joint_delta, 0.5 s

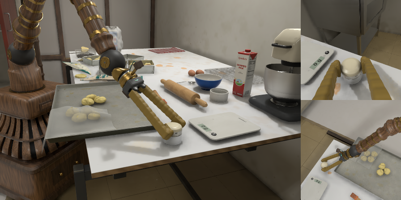R joints 17 43 100 -21 -19 -165, 1122 -306 51, 81 -13 -57, -16 -99 0, 60. Camera 1364 -984 418, -41 84 -35, 90 44 1

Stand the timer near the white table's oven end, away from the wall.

R506477503461517537490
